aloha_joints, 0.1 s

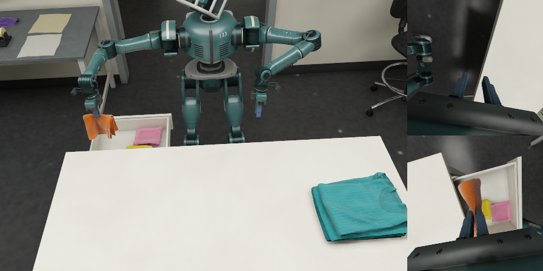R joints 84 80 -78 75 -93 96 85, 415 -580 973, -1 0 -100, -100 2 1, 7. L joints 109 59 -117 125 -100 65 -24, 417 214 931, 25 -9 -96, 97 -2 26, 33. Torso joints 379. Base. Camera 1889 -54 2281, -70 0 -71, 3 100 -4
[1.905, 1.026, -2.039, 2.188, -1.743, 1.143, -0.414, 0.30, 1.466, 1.401, -1.358, 1.309, -1.621, 1.682, 1.489, 0.07, 0.379, 0.000, 0.000, 0.000]

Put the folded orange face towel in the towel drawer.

[1.905, 1.026, -2.039, 2.188, -1.743, 1.142, -0.414, 0.30, 1.424, 1.400, -1.373, 1.307, -1.613, 1.625, 1.494, 0.05, 0.379, 0.000, 0.000, 0.000]
